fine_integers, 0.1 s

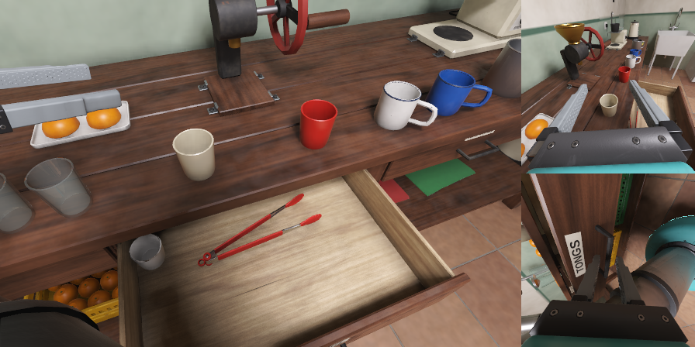R 154 -44 36, 28 72 -63, -46 -47 -75, 30. L 265 334 370, 90 -37 -25, -37 -93 5, 80. Camera 81 33 544, 60 28 -75, 42 -91 0
15371,-4401,3634,-21401,6994,-584,2962,26451,33412,36964,22593,-3887,17378,8000

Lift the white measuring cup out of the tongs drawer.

14967,-5913,5229,-21432,6693,-700,2962,26446,33396,36978,22594,-3890,17380,8000
